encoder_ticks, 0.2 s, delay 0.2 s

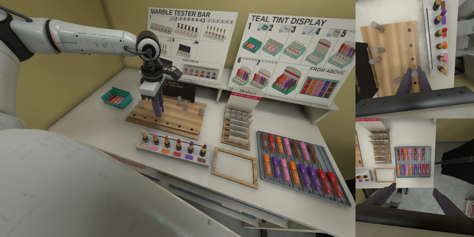R joints 124 58 -99 100 -68 107 -136, 420 -310 1132, 0 0 -100, 0 -100 0, 128. L joints 113 58 -115 112 -81 80 -26, 425 278 952, 1 0 -100, -97 -23 -1, 21. Torso joints 370. Base. Head 28 49. Camera 138 36 1335, 57 31 -76, 47 -88 0
3463,2706,927,3181,1273,3267,498,128,3334,2707,737,3321,1124,2961,1751,21,370,0,0,2048,2367,2610

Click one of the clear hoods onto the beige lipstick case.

3463,2706,927,3181,1272,3267,498,128,3413,2831,777,3511,1163,3057,1830,10,370,0,0,2048,2367,2610
